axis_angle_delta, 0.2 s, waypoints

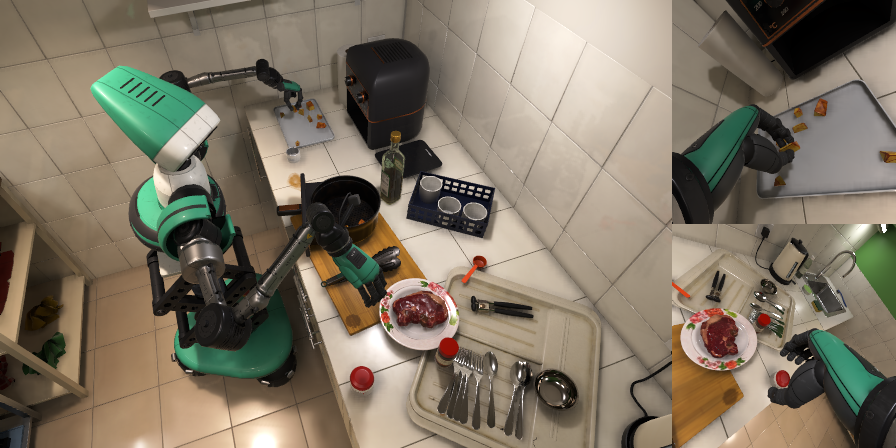R 391 -532 263, -1 0 -100, 55 -84 0, 54, tips 15 12 124, 21 81 126, 4 81 126, -12 82 122, -27 84 109. L 514 460 88, -1 0 -100, -98 -21 1, 6, tips 15 -35 124, 24 -55 126, 7 -57 125, -10 -41 59, -21 -40 53. Base. Camera 171 -998 1123, 20 60 -77, 93 -36 -4

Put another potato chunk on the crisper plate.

right position: 0.0 0.0 0.0; thumb: 0.0 0.0 0.0; index: 0.0 0.0 0.0; ring: 0.0 0.0 0.0; little: 0.0 0.0 0.0
left position: 0.0 0.0 0.2; gripper: 0.0; thumb: 0.2 -1.2 -0.4; index: -0.1 0.7 -0.3; middle: -0.1 0.6 -0.3; ring: 0.0 0.0 -0.2; little: 0.0 -0.1 -0.1
base: 0.0 0.0 0.0
